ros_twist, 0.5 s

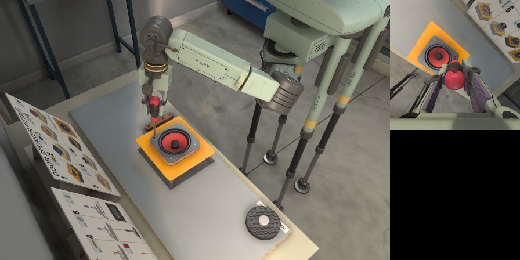R 734 -44 239, 11 -2 -99, 64 -76 9, 28. Base. Camera 1056 568 921, -40 -52 -75, -79 61 0

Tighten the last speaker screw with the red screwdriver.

twist: {linear: {x: -0.001, y: -0.001, z: 0.000}, angular: {x: 0.17, y: -0.15, z: -2.19}}
gripper: {position: 0.019}
cmd_vel: {linear: {x: 0.000, y: 0.000}, angular: {z: 0.000}}
